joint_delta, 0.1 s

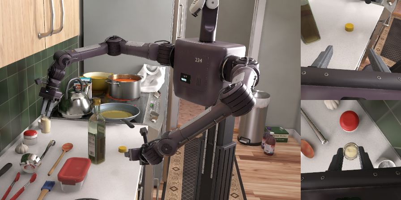R joints 99 69 -112 64 -57 14 78, 580 -545 132, 36 8 -93, 21 -98 0, 32. L joints 85 32 -129 89 -1 45 55, 420 -27 75, -33 -84 -43, -93 37 -1, 78. Torso joints 849. Camera 1264 963 718, -65 -70 -30, -75 66 5

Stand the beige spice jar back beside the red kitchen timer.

R468448496382514550477468 L500501500501500500499500
